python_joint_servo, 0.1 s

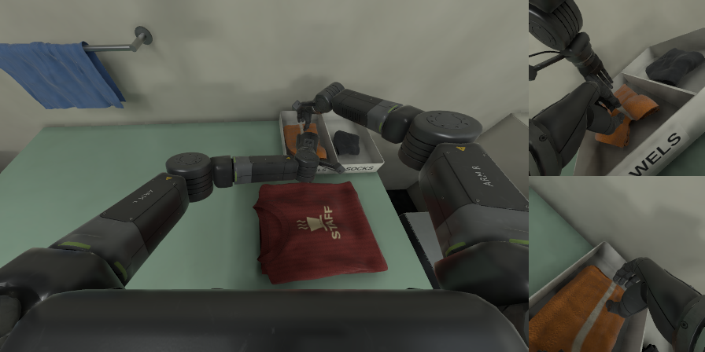R joints 83 23 -99 51 75 -39 25, 698 -170 55, 3 0 -100, 97 23 3, 41, tips 15 19 124, 21 75 126, 4 75 125, -13 75 122, -28 78 109. L joints 65 -5 -94 71 -3 -64 89, 559 -177 48, 47 -12 -88, -85 22 -48, 6, tips 18 -41 122, 21 -63 126, 4 -62 126, -12 -56 122, -27 -57 109. Torso joints 297. Base. Head 0 54. Camera 84 -2 575, 55 0 -84, 0 -100 0
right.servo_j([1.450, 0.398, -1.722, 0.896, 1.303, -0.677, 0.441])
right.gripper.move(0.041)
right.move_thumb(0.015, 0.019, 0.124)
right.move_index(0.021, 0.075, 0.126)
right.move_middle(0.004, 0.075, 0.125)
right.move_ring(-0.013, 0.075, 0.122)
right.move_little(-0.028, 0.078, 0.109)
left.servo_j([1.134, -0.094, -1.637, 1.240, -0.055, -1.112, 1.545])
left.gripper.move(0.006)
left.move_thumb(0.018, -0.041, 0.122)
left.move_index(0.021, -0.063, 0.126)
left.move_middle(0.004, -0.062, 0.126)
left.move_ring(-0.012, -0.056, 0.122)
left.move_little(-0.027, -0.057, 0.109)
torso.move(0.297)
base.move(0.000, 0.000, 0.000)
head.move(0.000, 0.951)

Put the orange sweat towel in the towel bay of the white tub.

right.servo_j([1.415, 0.380, -1.718, 0.858, 1.296, -0.650, 0.430])
right.move_thumb(0.015, 0.020, 0.124)
right.move_index(0.021, 0.075, 0.125)
right.move_middle(0.004, 0.074, 0.126)
left.servo_j([1.134, -0.094, -1.637, 1.240, -0.057, -1.112, 1.546])
left.gripper.move(0.000)
left.move_thumb(0.018, -0.061, 0.113)
left.move_index(0.020, -0.046, 0.119)
left.move_middle(0.005, -0.052, 0.121)
left.move_ring(-0.012, -0.055, 0.122)
head.move(-0.001, 0.950)
